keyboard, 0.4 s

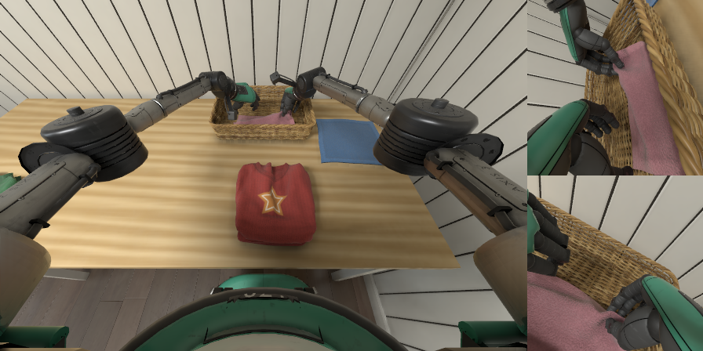R 82 439 618, -21 98 1, 0 -1 100, 2, tips 16 43 122, 21 61 126, 4 59 125, -13 55 122, -28 56 109. L -74 428 625, -16 88 45, -91 4 -41, 56, tips 15 -11 124, 21 -83 126, 4 -82 125, -12 -83 121, -28 -85 109. Base. Head 0 49. Camera 501, 0 82 57, 100 0 0

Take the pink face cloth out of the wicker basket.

R> x2 L> d7 f14 w8 i5 e2 j2 x2 index 0 1 0 middle 1 0 0
